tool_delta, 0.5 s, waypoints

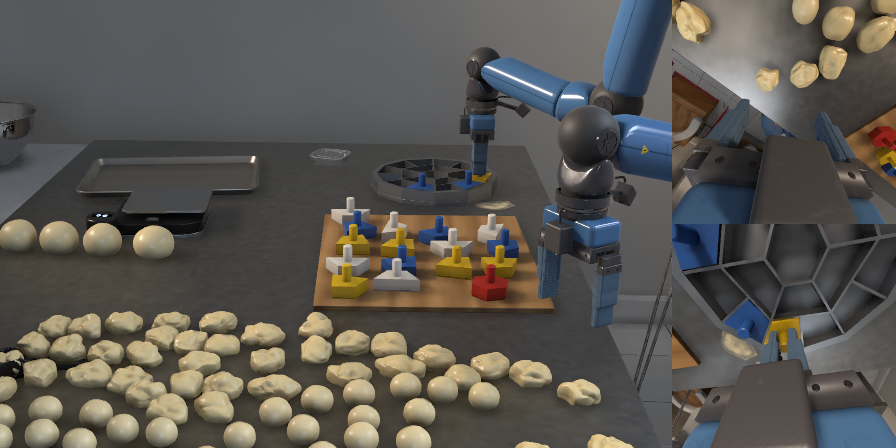R 308 590 2061, 0 100 0, 3 0 100, 14. L 311 523 1189, 0 100 0, -47 0 88, 94. Base. Camera 644, 0 33 94, 100 0 0

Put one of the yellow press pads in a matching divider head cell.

R500500505500500501516 L500500500 B500500500
